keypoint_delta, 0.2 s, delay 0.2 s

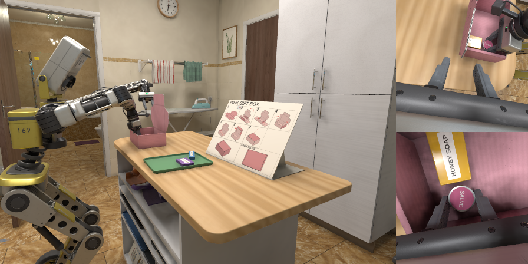R -358 300 1405, 20 97 10, 45 0 -89, 45. L -326 126 1588, 30 76 -58, -89 0 -46, 43. Base. Camera 319, 0 18 98, 100 0 0

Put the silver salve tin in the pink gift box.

R500500500493500513506500487 L500500500 B500500500
